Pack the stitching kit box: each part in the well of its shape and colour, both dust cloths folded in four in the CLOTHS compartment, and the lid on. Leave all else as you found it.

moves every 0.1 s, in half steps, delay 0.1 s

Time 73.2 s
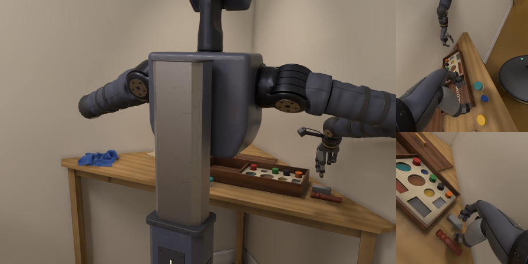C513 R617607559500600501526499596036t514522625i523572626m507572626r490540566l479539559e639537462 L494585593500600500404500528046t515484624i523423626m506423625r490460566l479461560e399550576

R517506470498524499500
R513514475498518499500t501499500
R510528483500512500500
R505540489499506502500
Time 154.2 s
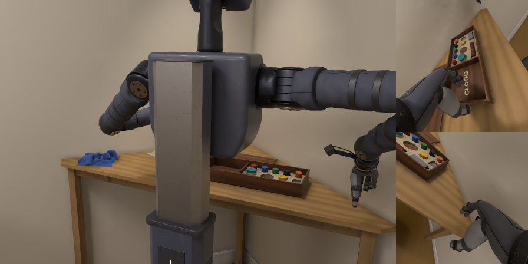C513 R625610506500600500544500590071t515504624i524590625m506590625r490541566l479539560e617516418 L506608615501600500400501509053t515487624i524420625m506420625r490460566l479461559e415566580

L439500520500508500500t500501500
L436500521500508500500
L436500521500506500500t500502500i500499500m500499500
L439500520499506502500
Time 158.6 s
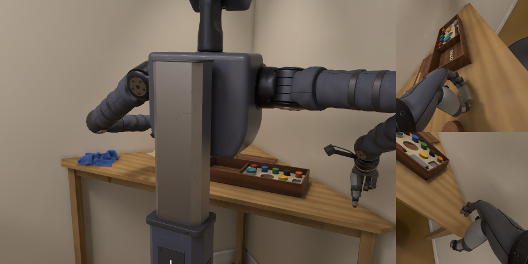C513 R625610506500600500544500590071t515504624i524590625m506590625r490541566l479539560e617516418 L479627624500600500402500519039t515481624i523427625m506427625r490460560l479460555e406564573

hold
Lt501482496r500499498l500499498
L500496500
L500490500
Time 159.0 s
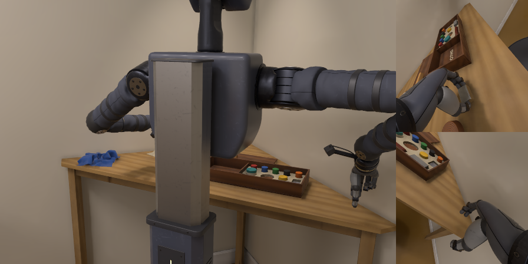C513 R625610506500600500544500590071t515504624i524590625m506590625r490541566l479539560e617516418 L479627624500600500402500519039t515481624i523427625m506427625r490459558l479460553e406564573

L500476500r500499499l500499499
L500462500
L500450500
L500442500t500482496r500499499l500499499
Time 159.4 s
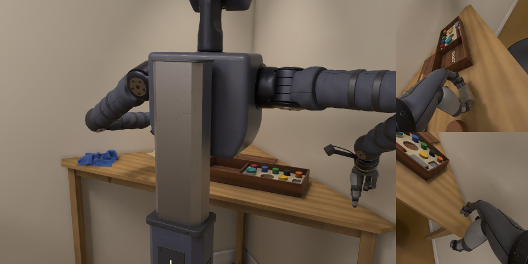C513 R625610506500600500544500590071t515504624i524590625m506590625r490541566l479539560e617516418 L479622624500600500402500519039t515481624i523427625m506427625r490458557l478459552e405562574

L503442500
L504444498
L515452496500496500500
L527466490498492499500
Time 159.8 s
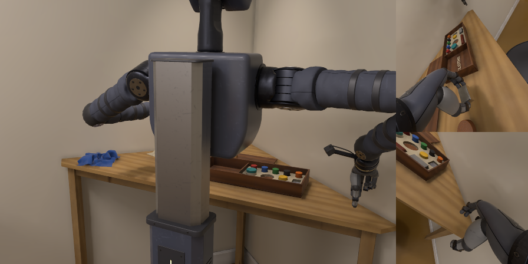C513 R625610506500600500544500590071t515504624i524590625m506590625r490541566l479539560e617516418 L480608624500600501402499519039t514481624i523427625m506427626r490458556l478458551e402556576

L540480485498488499500
L552490483500484500500
L557498482500482500500
L560500481500482500500
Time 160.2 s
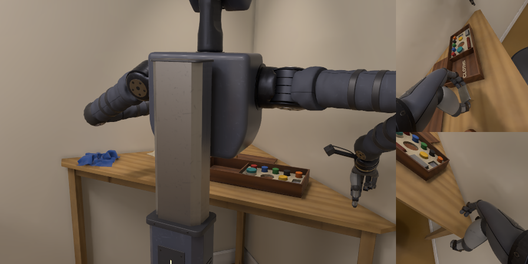C513 R625610506500600500544500590071t515504624i524590625m506590625r490541566l479539560e617516418 L490604620500600500400500509039t514481624i523427625m506427626r490458556l478458551e405559577

L561500480500482500500
L560498479501482498500
L560500479501482498500
L560500479500482500500
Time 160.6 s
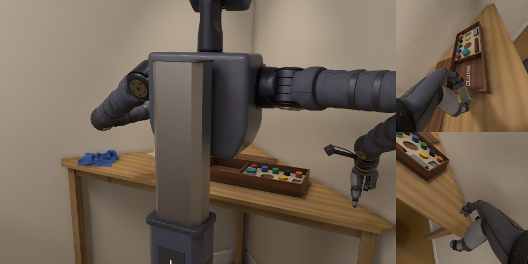C513 R625610506500600500544500590071t515504624i524590625m506590625r490541566l479539560e617516418 L501604616500600500400500497039t514481624i523427625m506427626r490458556l478458551e410563578

L560500479500482500500
L558498480500482500500
L558498480500482500500
L560500479501482498500
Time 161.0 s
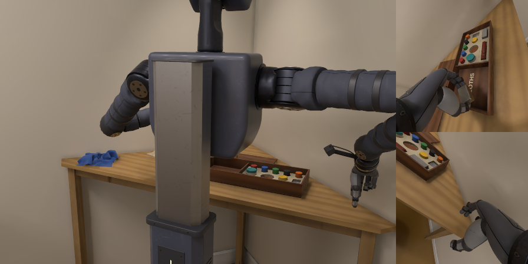C513 R625610506500600500544500590071t515504624i524590625m506590625r490541566l479539560e617516418 L514604612500600500402500483039t514481624i523427625m506427626r490458556l478458551e418569580

L560500479501482498500
L560500479500482500500
L560498481502482501500
L558500480502482501500
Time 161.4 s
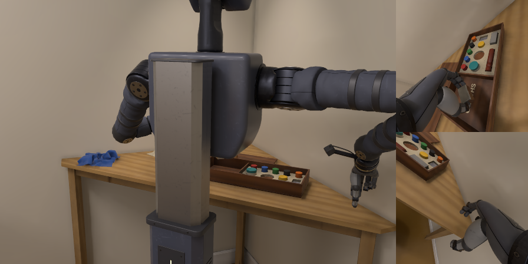C513 R625610506500600500544500590071t515504624i524590625m506590625r490541566l479539560e617516418 L528604607500600500405500469039t514481624i523427625m506427626r490458556l478458551e430576581

L560500479500482500500
L560498479500482500500t502482497r499499500
L560498479500482500500
L558500480501482498500
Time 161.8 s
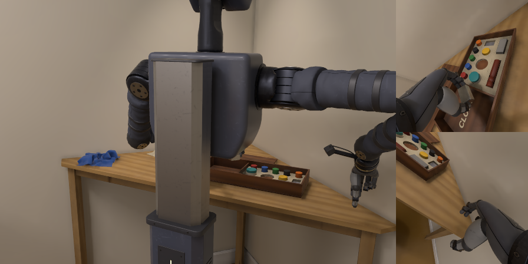C513 R625610506500600500544500590071t515504624i524590625m506590625r490541566l479539560e617516418 L541604603500600500410499456039t514481624i523427625m506427626r490457556l478458551e444582581

L558500480501482498500
L560500479500482500500
L560500479500482500500
L560500479502482501500
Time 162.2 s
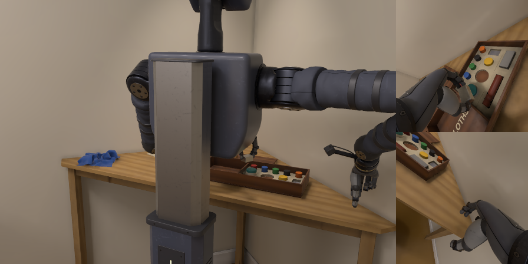C513 R625610506500600500544500590071t515504624i524590625m506590625r490541566l479539560e617516418 L554604598500600500417500444039t515481624i523427625m506427626r490457556l478458551e459585579

L558498480502482501500
L558498480501482498500
L558500480501482498500e564496487
L560500479500482500500
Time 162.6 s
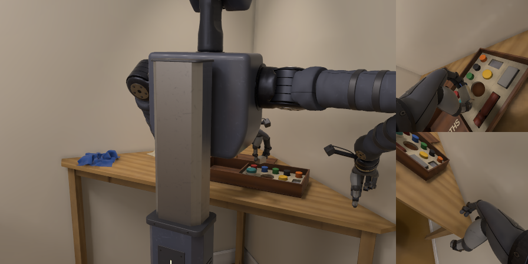C513 R626610506500600500544500590071t515504624i524590625m506590625r490541566l479539560e617516418 L569604593500600500427500431039t515481625i523427625m506427626r490457556l478458551e477586574

L560498479500482500500
L560498479500482500500e561480494
L558498480501484498500e556464511
L558500480501482498500e556458515
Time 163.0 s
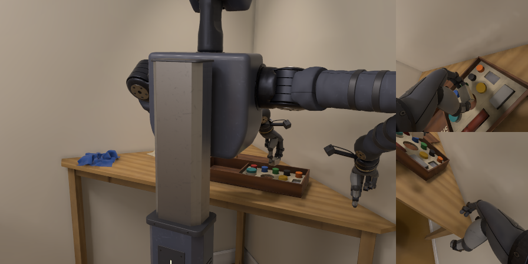C513 R626610506500600500544500590071t515504624i524590625m506590625r490541566l479539560e617516418 L582604588500600500437500422039t515481625i523427625m506427626r490457556l478458551e491581573

L558500480500482500500e559454510
L558500480500482500500e563452505
L553504481500484500500e556456501
L543514484500486500500e546464494
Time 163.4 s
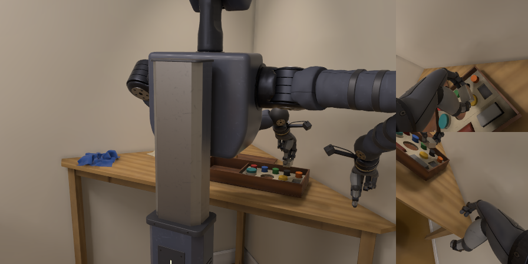C513 R625610506500600500544500590071t515504624i524590625m506590625r490541566l479539560e617516418 L593604584500600500447500415039t515481625i523427625m506427626r490457556l478458551e502574574

L531524490501488498500e532474493
L518532496e516484499
L506530499e505490506
L501522498e500492507
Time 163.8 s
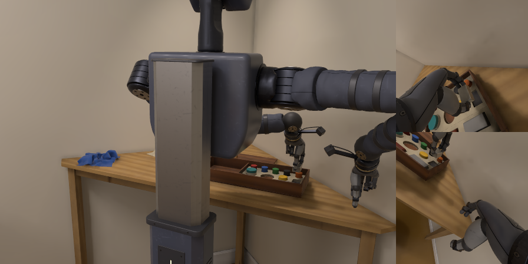C513 R626610506500600500544500590071t515504624i524590625m506590625r490541566l479539560e617516418 L601610582500600501454500411039t515481625i523427625m506427626r490457556l478458551e509567574

L500512500e498496506
hold
hold
hold
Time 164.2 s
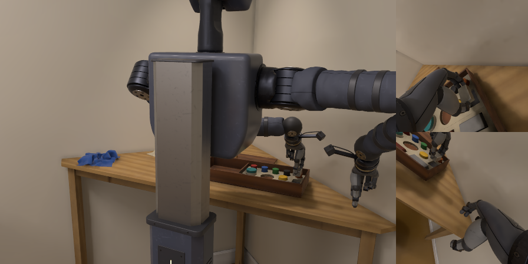C513 R626610506500600500544500590071t515504624i524590625m506590625r490541566l479539560e617516418 L601613581500600501454501411039t515481625i523427625m506427626r490457556l478458551e509566574

L499500502
L499502502e501492506
L498504499e501490508
L498506499e500490507
L499508502e500492507
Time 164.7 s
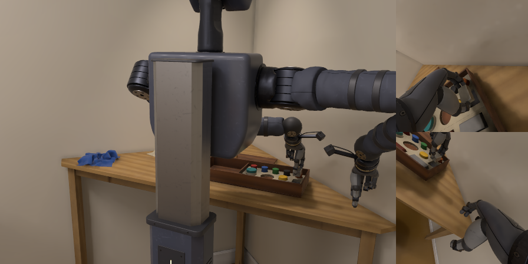C513 R625610506500600500544500590071t515504624i524590625m506590625r490541566l479539560e617516418 L601613581500600500454500411039t515481625i523427625m506427626r490457556l478458551e509565575

L499510502e500492507
L497510500e501492506
L498510499e501492506
L500510500e500496503
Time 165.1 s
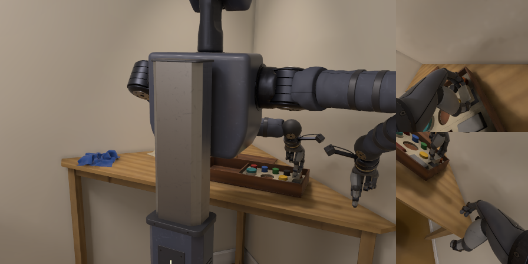C513 R625610506500600500544500590071t515504624i524590625m506590625r490541566l479539560e617516418 L601616582500600500454500411039t515481625i523427625m506427626r490457556l478458551e510563577

L500510500
L500510500
L500510500
L500510500
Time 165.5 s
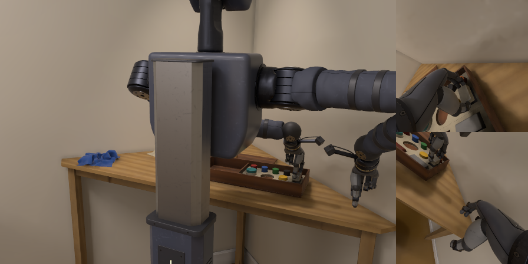C513 R626610506500600500544500590071t515504624i524590625m506590625r490541566l479539560e617516418 L601618582500600500454500411039t515481625i523427625m506427626r490457556l478458551e510563577

L498510499
L497510500
L499510502
L500508500
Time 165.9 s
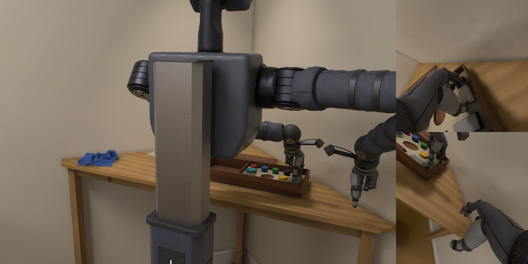C513 R625610506500600500544500590071t515504624i524590625m506590625r490541566l479539560e617516418 L601620582500600501454501411039t515481625i523427625m506427626r490457556l478458551e510564576

hold
L500500500500500500500
hold
hold
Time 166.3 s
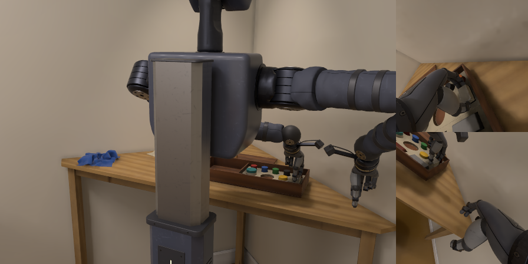C513 R625610506500600500544500590071t515504624i524590625m506590625r490541566l479539560e617516418 L601620582500600501454501411039t515481625i523427625m506427626r490457556l478458551e510565576

L500500500497500500500
hold
hold
hold
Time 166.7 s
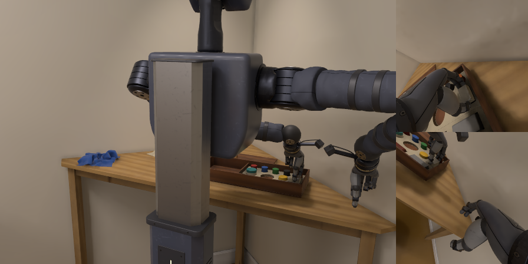C513 R625610506500600500544500590071t515504624i524590625m506590625r490541566l479539560e617516418 L601621582500600500454500411039t515481625i523427625m506427626r490457556l478458551e510564576

L498500499
hold
L498500499
L498500499
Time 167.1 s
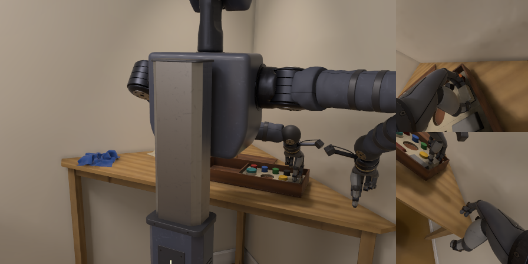C513 R625610506500600500544500590071t515504624i524590625m506590625r490541566l479539560e617516418 L601621582500600500454500411039t515481625i523427625m506427626r490457556l478458551e509565576

L498502499
L498504499
hold
L500502500
L500504500
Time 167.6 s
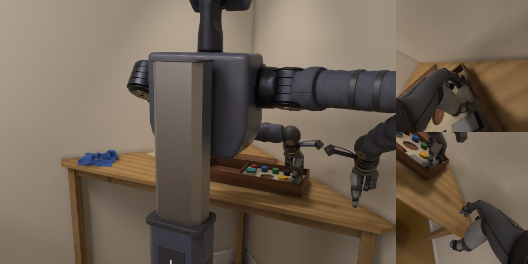C513 R625610506500600500544500590071t515504624i524590625m506590625r490541566l479539560e617516418 L600621581500600500454500411039t515481625i523427625m506427626r490457556l478458551e509565576

Lt500482496i500508499
hold
hold
hold
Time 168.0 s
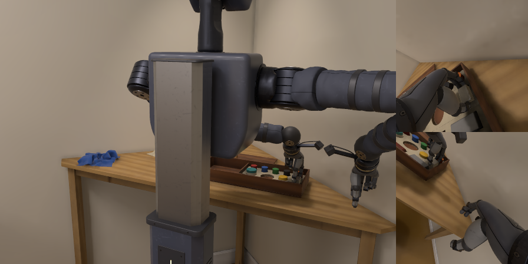C513 R626610506500600500544500590071t515504624i524590625m506590625r490541566l479539560e617516418 L600622581500600500454500411039t514481624i524427625m506427626r490457556l478458551e509565575

Lt501487498i499506499m500507498
Lt500496500i500502500m500502500
Lt500501500i500499500m500499500
Lt500502500i500498500m500498500
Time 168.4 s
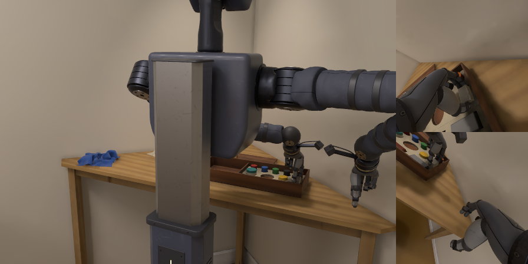C513 R625610506500600500544500590071t515504624i524590625m506590625r490541566l479539560e617516418 L601622581500600500454500411041t514482625i524426626m506426626r490457556l478458551e509565575

Lt500503500i500497500m500497500
hold
Lm500498500
Li500499500
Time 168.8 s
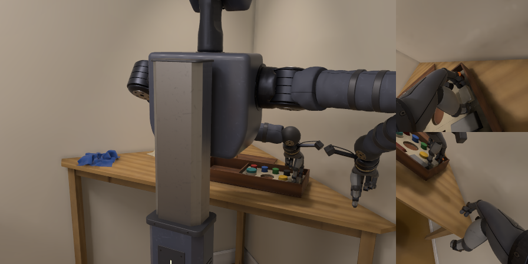C513 R625610506500600500544500590071t515504624i524590625m506590625r490541566l479539560e617516418 L601622581500600500454500411047t514485625i524424626m506423626r490457556l478458551e509565575

hold
hold
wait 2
L500494500
L500484500
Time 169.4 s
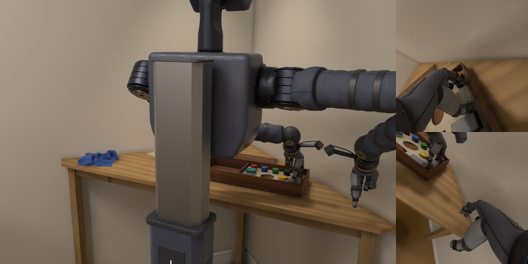C513 R625610506500600500544500590071t515504624i524590625m506590625r490541566l479539560e617516418 L600622581500600500454500411047t514485625i524423626m507423626r490457556l478458551e509565576

L499468502t500499500r500501502l500501501
L499456502t501499500r500500504l501503503e503474520
L495448504r500501505l501502506e501462530
L487450505r501503505l501502505e493468530
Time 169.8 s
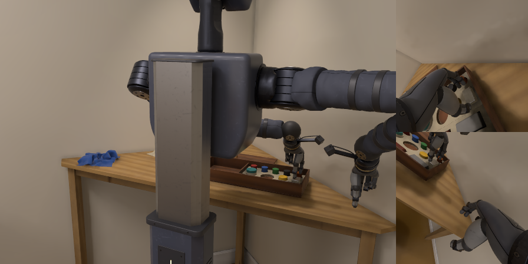C513 R625610506500600500544500590071t515504624i524590625m506590625r490541566l479539560e617516418 L600615581500600500454500411047t514485625i524423626m507423626r490458558l478459552e509562578

L472464512499504502500r500502504l500500502
L460476518499508502500i500499500m500499500r500502503l500500502
L448488524500510500500r500500502
L441496527500510500500t500501500r500500502
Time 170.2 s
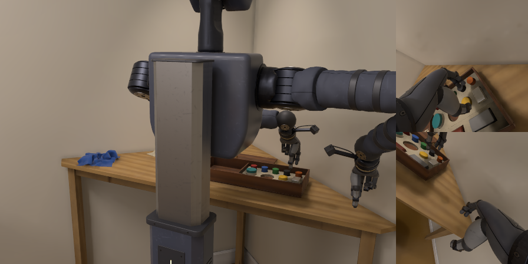C513 R626610506500600500544500590071t515504624i524590625m506590625r490541566l479539560e617516418 L594607584500600500451500413047t515484625i524422626m507422626r490460564l478461557e501558588

L439500527500510500500l501500502
L439500527499510502500i499499500m500499500r500500501e434496537
L439500527499510502500r500500501e434492534
L441498527500510500500t500501500i500498500m500498500e433494528
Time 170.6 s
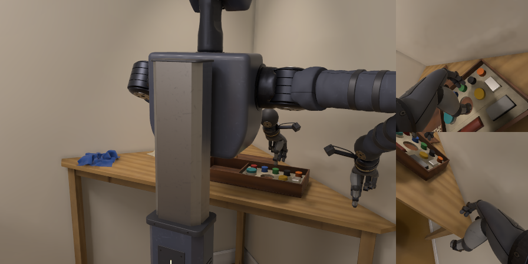C513 R625610506500600500544500590071t515504624i524590625m506590625r490541566l479539560e617516418 L582607590500600500445500417048t515485625i524422626m507422626r490460565l479461559e490559594

L441500527500510500500e431494524
L440500529499510502500t500502500
L439498527499510502500i500499500
L439498527500508500500i500499500m500499500
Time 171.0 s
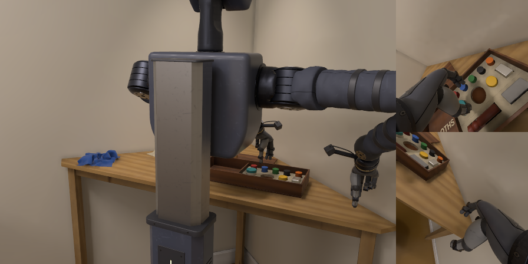C513 R625610506500600500544500590071t515504624i524590625m506590625r490541566l479539560e617516418 L567606597500600500438500422051t515486625i524420626m507420626r490460566l479461559e471557600

L439500527500508500500
L440500529500510500500t500501500i500499500
L441500527498510499500e430480509
L440500526497510500500t501502500i500498500m500499500
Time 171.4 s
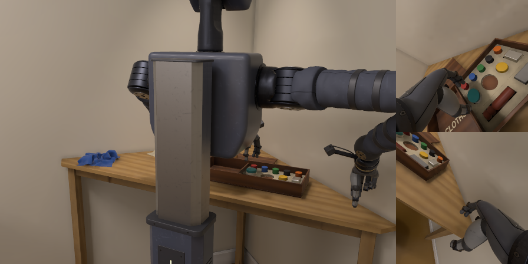C513 R625610506500600500544500590071t515504624i524590625m506590625r490541566l479539560e617516418 L554606603500600501432501426053t514487625i524419626m507419626r490460566l479461559e455554603

L439498527499510502500
L440498529500510500500m500498500
L440500529500510500500
L439500527500510500500t500501500i500499500
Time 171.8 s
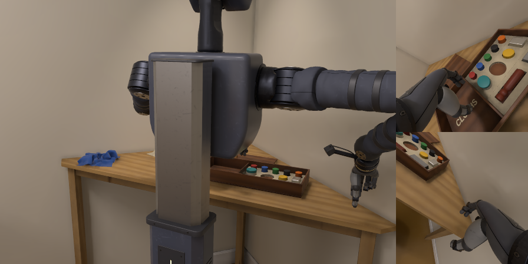C513 R625610506500600500544500590071t515504624i524590625m506590625r490541566l479539560e617516418 L541606609500600500427500432056t515489625i524418626m507418626r490460566l479461559e440550602

L439500527500510500500
L440498526500510500500t500502500i500498500m500499500e439468489
L440498526500510500500i500499500e442470485
L440498529500508500500i500499500m500498500e444474482
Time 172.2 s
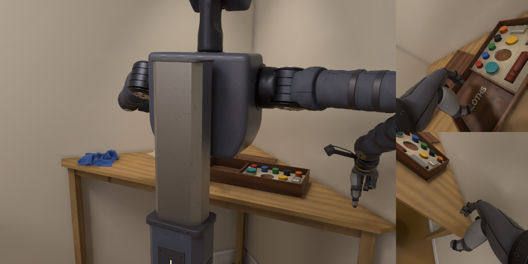C513 R625610506500600500544500590071t515504624i524590625m506590625r490541566l479539560e617516418 L529606615500600500422500437058t515490625i524417626m507417626r490460566l479461559e429546600

L440500529499508502500
L439500530500510500500t500501500i500499500
L439500527500510500500
L440498526500510500500t500502500i500498500m500499500
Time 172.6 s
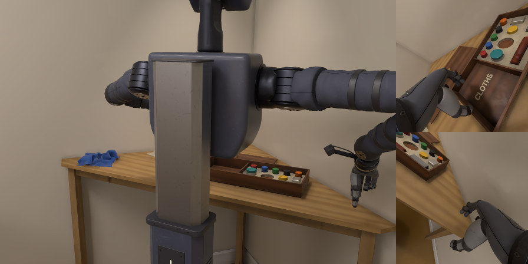C513 R625610506500600500544500590071t515504624i524590625m506590625r490541566l479539560e617516418 L516606621500600500418500443061t515491625i524416626m507415626r490460566l479461559e417540596

L441498527500510500500
L440500529500510500500m500498500
L439500527500510500500
L439498527497510500500t500501500i500499500
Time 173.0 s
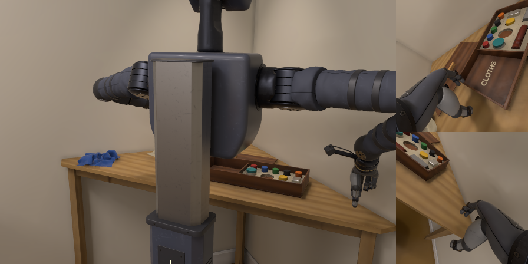C513 R625610506500600500544500590071t515504624i524590625m506590625r490541566l479539560e617516418 L501605628500600501413500450064t515492625i524414626m507414626r490460566l479461559e406534589

L439498527497510500500
L439500527500508500500t500502500i500499500m500499500
L440500529502508501500i500499500
L441500527500510500500i500498500m500498500
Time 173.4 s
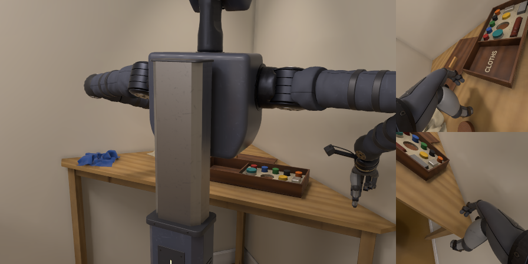C513 R625610506500600500544500590071t515504624i524590625m506590625r490541566l479539560e617516418 L489605633500600500411500455065t515493625i524413626m507413626r490460566l479461559e402532585

L440500526500512500500i500499500
L439500527500510500500t500501500i500499500
L444502526500510500500
L449508523500510500500
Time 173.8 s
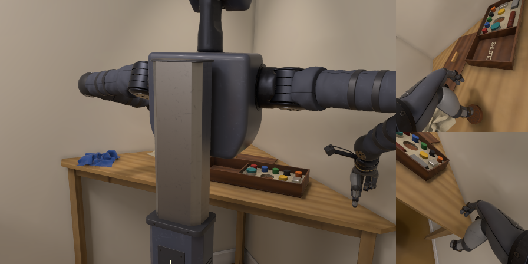C513 R625610506500600500544500590071t515504624i524590625m506590625r490541566l479539560e617516418 L474605640500600500407500463068t515495625i524412626m507411626r490460566l479461559e397531581

L460522518
L473538513499504502500
L488546506e510506510
L496546502e512510511
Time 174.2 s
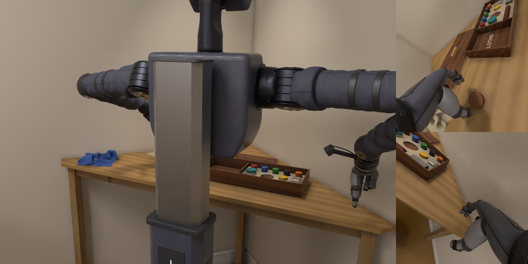C513 R625610506500600500544500590071t515504624i524590625m506590625r490541566l479539560e617516418 L467611644500600499405500467069t515495625i524411626m507411626r490460566l479461559e398532582

L500532500
L500522497
hold
hold
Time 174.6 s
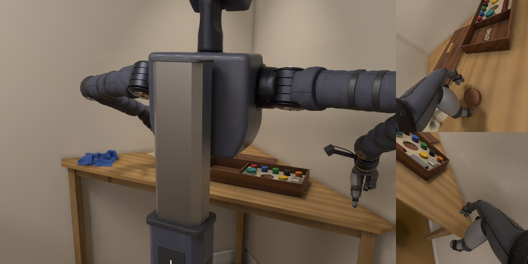C513 R625610506500600500544500590071t515504624i524590625m506590625r490541566l479539560e617516418 L466618644500600499405500467069t515495625i524411626m507411626r490460566l479461559e400534583

hold
hold
L500502500
L500504500
L500506500
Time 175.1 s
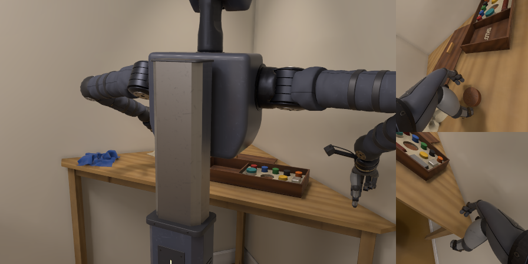C513 R625610506500600500544500590071t515504624i524590625m506590625r490541566l479539560e617516418 L466618644500600500405500467069t515495625i524411626m507411626r490460566l479461559e400534583

L500510500
L502512501
L502514501
L500514500503500500500
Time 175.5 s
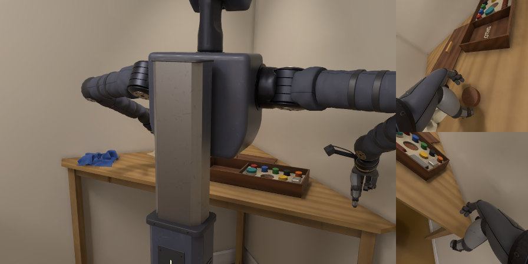C513 R625610506500600500544500590071t515504624i524590625m506590625r490541566l479539560e617516418 L467621644500600499405500467069t515495625i524411626m507411626r490460566l479461559e401535584

L498514499
L500512500
L501514498
L500514500
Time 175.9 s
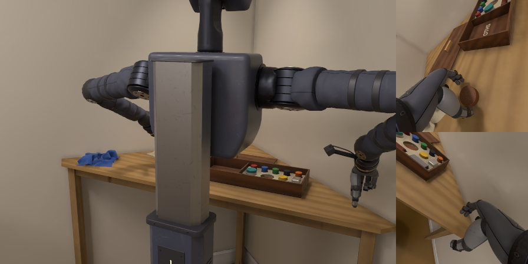C513 R625610506500600500544500590071t515504624i524590625m506590625r490541566l479539560e617516418 L467623644500600501405500467069t515495625i524411626m507411626r490460566l479461559e401536584

L500514500
L502512501
L500510500
L500508500
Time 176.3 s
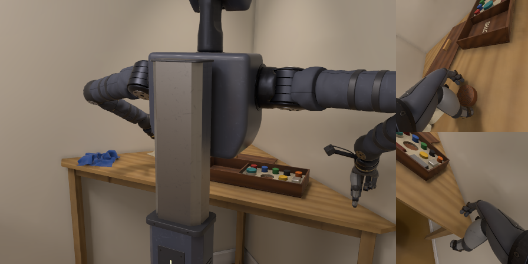C513 R625610506500600500544500590071t515504624i524590625m506590625r490541566l479539560e617516418 L467626644500600501405500467069t515495625i524411626m507411626r490460566l479461559e402538584

hold
L500502500
hold
hold
hold
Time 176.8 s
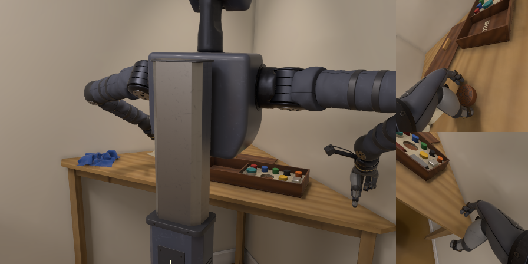C513 R625610506500600500544500590071t515504624i524590625m506590625r490541566l479539560e617516418 L467627644500600501405500467069t515495625i524411626m507411626r490460566l479461559e402539584

Lt500494500i500507500m500508500
Lt500490500i500511500m500512500
Lt500490500i500511500m500512500
Lt500491499i500512499m500513499
Lt500496500i500512500m500508500
